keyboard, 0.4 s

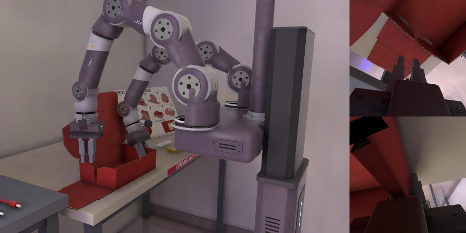R -107 402 1197, 38 90 -20, 49 -2 87, 14. L -278 323 962, 0 100 0, 100 0 -3, 16. Base. Camera 435, 0 18 98, 100 -2 0

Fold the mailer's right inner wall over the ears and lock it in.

R> d5 f8 w1 x3 L> a14 f10 s23 q19 x3
